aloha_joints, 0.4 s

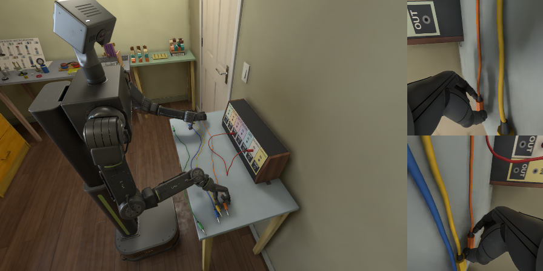R joints -6 15 -15 98 -42 -60 8, 461 -319 12, 9 -76 -64, 99 12 -1, 19, tips 12 18 104, 13 62 105, 5 36 62, -9 33 56, -18 33 50. L joints 12 28 -31 83 -29 -59 18, 538 353 12, 12 76 -64, -99 16 0, 13, tips 13 -21 104, 13 -58 105, 6 -36 62, -9 -34 55, -18 -33 49. Torso joints 812. Base. Camera 238 -688 851, 21 70 -68, 96 -28 1
[0.215, 0.489, -0.534, 1.448, -0.502, -1.035, 0.323, 0.17, 0.013, -0.021, 0.104, 0.013, -0.058, 0.105, 0.006, -0.036, 0.062, -0.009, -0.034, 0.055, -0.018, -0.033, 0.049, -0.102, 0.256, -0.259, 1.713, -0.731, -1.041, 0.141, 0.23, 0.012, 0.018, 0.104, 0.013, 0.062, 0.105, 0.005, 0.036, 0.062, -0.009, 0.033, 0.056, -0.018, 0.033, 0.050, 0.812, 0.000, 0.000, 0.000]

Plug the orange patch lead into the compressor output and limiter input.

[0.215, 0.489, -0.534, 1.448, -0.501, -1.035, 0.323, 0.10, 0.013, -0.025, 0.104, 0.013, -0.053, 0.105, 0.005, -0.036, 0.062, -0.009, -0.034, 0.055, -0.017, -0.032, 0.050, -0.103, 0.255, -0.259, 1.712, -0.732, -1.040, 0.143, 0.17, 0.013, 0.022, 0.104, 0.013, 0.058, 0.105, 0.005, 0.036, 0.062, -0.009, 0.033, 0.056, -0.018, 0.033, 0.050, 0.812, 0.000, 0.000, 0.000]
